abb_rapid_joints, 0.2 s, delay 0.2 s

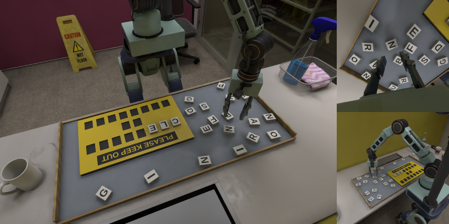R joints -18 46 6 94 -7 41 63, 526 198 842, 0 0 -100, -59 -80 0, 49. Torso joints 368. Base. Camera 904 -190 1400, -64 20 -74, 33 94 -4
MoveAbsJ [-17.6,46.4,5.9,93.5,-6.6,40.6,63.2], vmax, fine, tool0;
g_MoveTo 49.0;
Set_torso [368.3];
Set_base [0.0,0.0,0.0];

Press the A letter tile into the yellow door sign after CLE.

MoveAbsJ [-23.3,55.5,8.7,77.9,-9.7,47.4,57.0], vmax, fine, tool0;
g_MoveTo 48.5;
Set_base [-0.1,0.1,0.0];
